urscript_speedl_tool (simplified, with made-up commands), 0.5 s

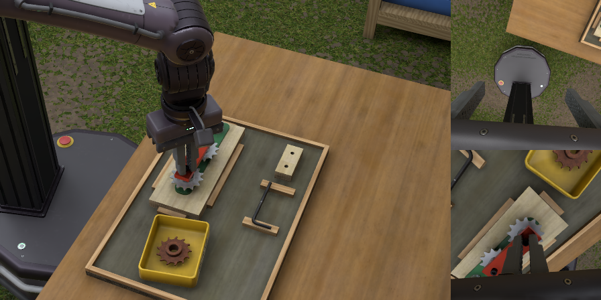R -52 877 799, 0 100 0, -89 0 -45, 9. L -88 642 1198, 0 100 0, -14 0 -99, 110. Camera 956, 1 72 69, 100 -1 0

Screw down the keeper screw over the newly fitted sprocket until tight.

right: speedl(in_tool([0.000, 0.000, 0.001, 0.00, 0.00, 2.18]), a=5)
right: rq_move(255)
left: speedl(in_tool([0.000, 0.000, 0.000, 0.00, 0.00, 0.00]), a=5)
left: rq_move(0)
